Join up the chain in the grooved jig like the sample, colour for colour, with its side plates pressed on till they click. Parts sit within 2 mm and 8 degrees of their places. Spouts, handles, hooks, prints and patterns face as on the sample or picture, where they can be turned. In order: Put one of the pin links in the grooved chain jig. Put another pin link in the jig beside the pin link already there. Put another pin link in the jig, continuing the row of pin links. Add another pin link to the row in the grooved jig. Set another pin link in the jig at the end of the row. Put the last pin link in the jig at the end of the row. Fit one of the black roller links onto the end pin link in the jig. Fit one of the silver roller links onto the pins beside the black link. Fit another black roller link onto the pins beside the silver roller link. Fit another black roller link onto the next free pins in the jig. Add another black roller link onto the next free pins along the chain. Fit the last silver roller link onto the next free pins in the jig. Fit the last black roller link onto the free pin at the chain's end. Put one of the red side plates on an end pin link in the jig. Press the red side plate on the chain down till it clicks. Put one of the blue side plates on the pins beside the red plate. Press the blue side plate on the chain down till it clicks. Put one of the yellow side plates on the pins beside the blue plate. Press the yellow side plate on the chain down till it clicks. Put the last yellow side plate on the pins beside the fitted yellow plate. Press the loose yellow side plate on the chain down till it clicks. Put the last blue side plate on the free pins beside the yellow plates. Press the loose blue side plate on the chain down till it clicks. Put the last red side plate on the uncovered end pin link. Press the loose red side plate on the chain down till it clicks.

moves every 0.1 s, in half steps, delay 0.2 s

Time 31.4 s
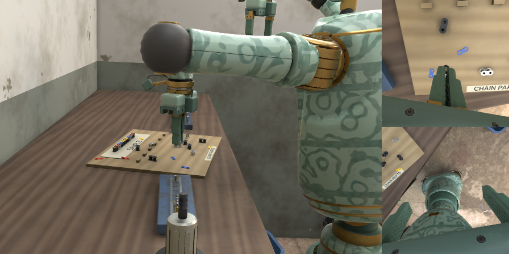C513 R552509586499600501559500581110e611468626 L494572503499600500553500585003e492509431

L504502422497536501500
L502500421497536501500
L502500421500536500500
L502500421500536500500
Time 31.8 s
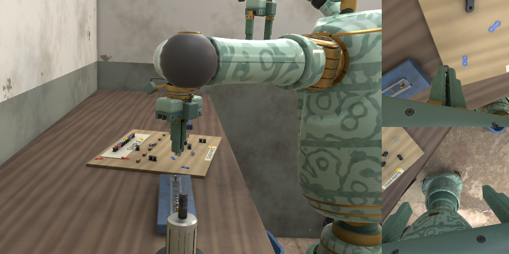C513 R552509586499600501559500581110e611468626 L495572486499600500574501567003e504513414

L503500420497536501500
L504500422497536501500
L504500422498536499500e578520454
L502498421500536500500e581526461
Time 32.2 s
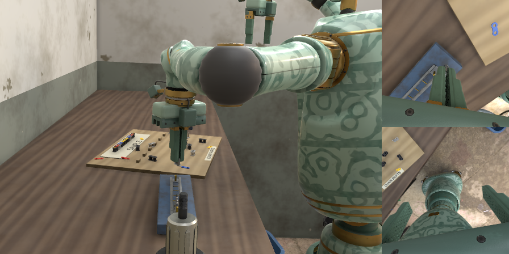C513 R552509586500600501559500581110e611468626 L495572471499600500588501547003e521516401

L501500423500538500500e579528468
L503502424497536501500
L502508435497532501500
L500514450499526502500
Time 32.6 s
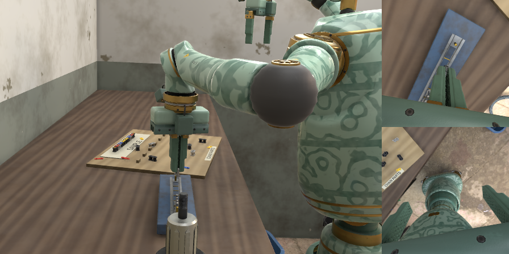C513 R553508586499600501559500581110e611468626 L496572452500600500598500518003e539521393

L499522472500516500500
L500524491
L500514500
hold
